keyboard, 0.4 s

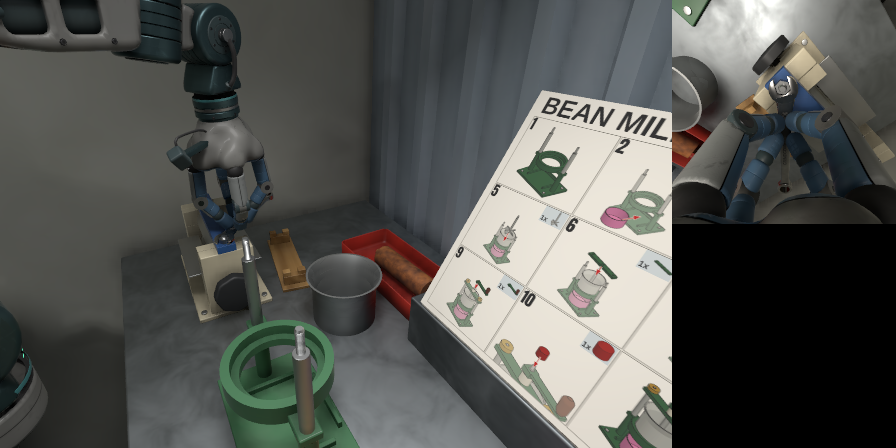R -161 283 554, 2 100 4, -46 -3 89, 9, tips 0 -12 159, 16 0 159, 0 17 156, -14 0 156. Base. Camera 431, -1 48 88, 100 2 0

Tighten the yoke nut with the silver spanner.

> d15 s9 e23 x9
